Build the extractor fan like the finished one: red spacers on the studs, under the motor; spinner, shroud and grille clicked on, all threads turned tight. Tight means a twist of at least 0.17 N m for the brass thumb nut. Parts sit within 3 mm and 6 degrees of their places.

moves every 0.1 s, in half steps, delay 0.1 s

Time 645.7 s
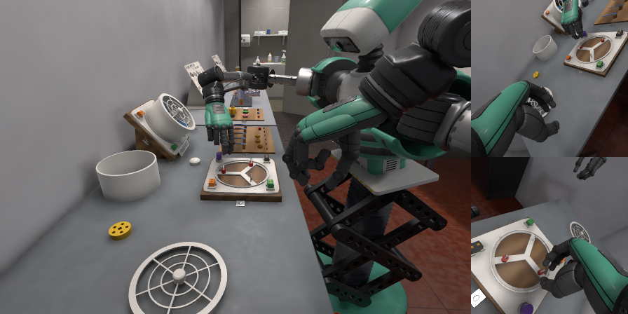C526 R489571419500600501526501403018t515530624i524563625m506563625r490540566l479539560e520532513 L528545329500600500588500452024t515473624i524433625m506434625r490459566l479461560e622534302

R537500610499510497500e569506595
R538502608501510498500e575508587
R536500608501510498500e583504582
R537502610501510498500
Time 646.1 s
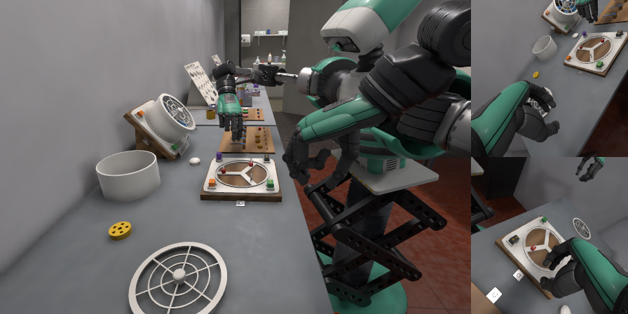C526 R496570441500600500519500402019t515530624i524563625m506564625r490540566l479539560e534532533 L528545329500600500588500452024t515473624i524433625m506434625r490459566l479461560e622534302

R537502610501510498500
R537502610501508498500
R537502610501508498500
R537502610500510500500
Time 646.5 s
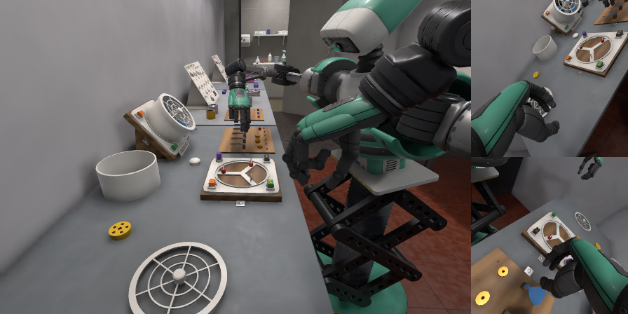C526 R504570463500600500512500401019t515530624i524563625m506564625r490540566l479539560e554534547 L528545329500600500588500452024t515473624i524433625m506434625r490459566l479461560e622535302

R537502610502510501500
R537502610503510499500
R535500610501508498500i500501500m500501500
R535500610501508498500
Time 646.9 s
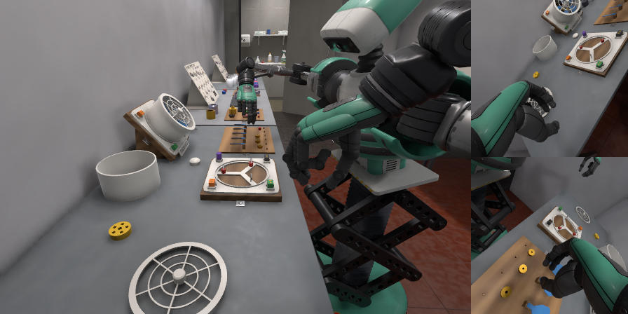C526 R512570486500600500504500400019t515530624i524563625m506564625r490540566l479539560e577534554 L528545329500600500588500452024t515473624i524433625m506434625r490459566l479461560e622535302

R537502610501510498500e585506498
R536506612501510498500e582512495
R534512607500510500500
R528534585502508501500
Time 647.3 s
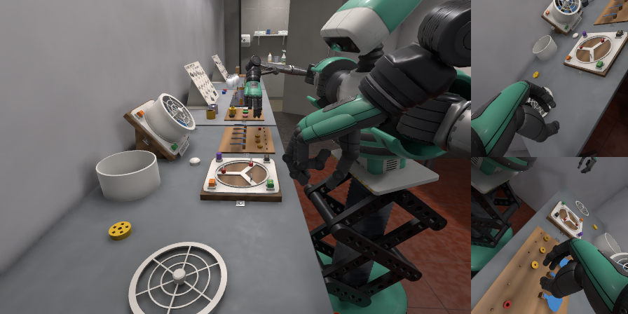C526 R520570508500600499498499400020t515530624i524564625m506565625r490540566l479539560e596535554 L528545329500600500588500452024t515473624i524433625m506434625r490459566l479461560e622534302

R517556559
R507560531501502498500
R502550512
R501528503
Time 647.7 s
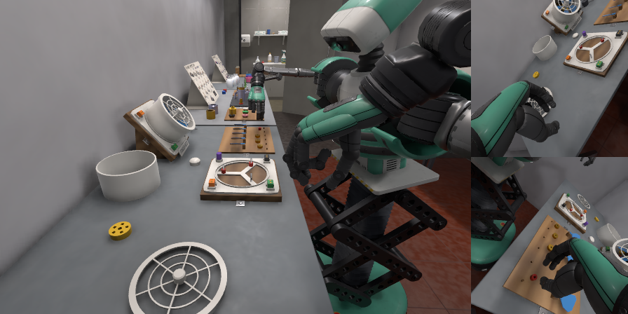C526 R524579521500600499494499400020t515530624i524564625m506565625r490540566l479539560e604535552 L528545329500600500588500452024t515473624i524433625m506434625r490459566l479461560e622534302

hold
R500500500
hold
R500502500
R500514500502500501500
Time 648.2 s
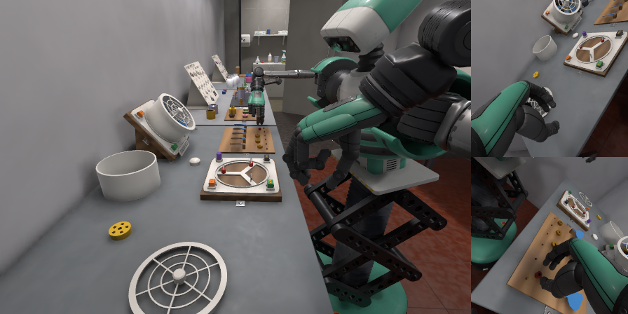C526 R525583522500600499494499400020t515530624i524564625m506565625r490540566l479539560e604535552 L528545329500600500588500452024t515473624i524433625m506434625r490459566l479461560e622534302

R502530501
R500536500
R500534500t500502500i500497500m500498500
R500520500t500504500i500495500m500496500
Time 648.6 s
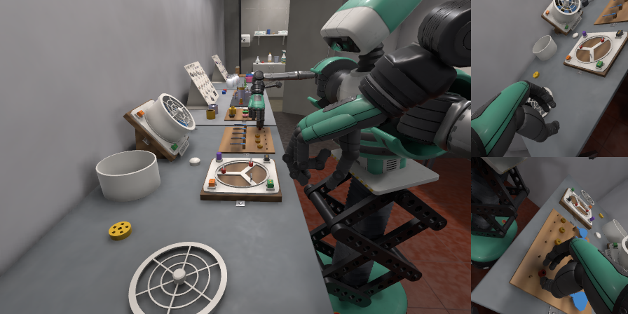C526 R525588522500600500494500400020t515530624i524564625m506565625r490540566l479539560e605535552 L528545329500600500588500452024t515473624i524433625m506434625r490459566l479461560e622534302

Rt500504500i500495500m500496500
Rt500504500i500495500m500495500
Rt500504500m500496500
Rt501504499i500497499m500498499
